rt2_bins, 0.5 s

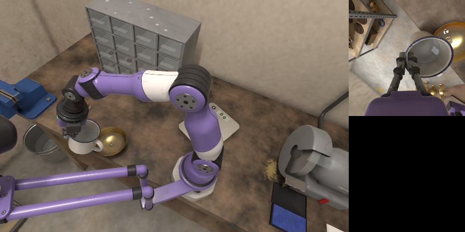R 204 338 1024, 10 35 -93, 3 -94 -35, 4. Camera -132 191 1525, 51 -28 -82, -34 -93 11

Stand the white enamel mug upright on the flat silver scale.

0 137 93 124 121 132 101 255
